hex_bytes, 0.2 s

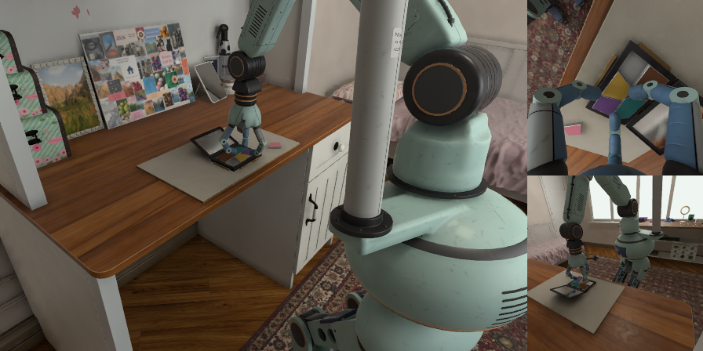R -34 482 923, -1 100 0, -84 -1 55, 43, tips 0 -30 132, 26 14 133, -26 14 133. Base. Camera 515, 3 52 85, 100 -5 0

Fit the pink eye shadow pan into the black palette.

68B79F7ED8007FE513B2A8008008007FD80C800800800800800800800
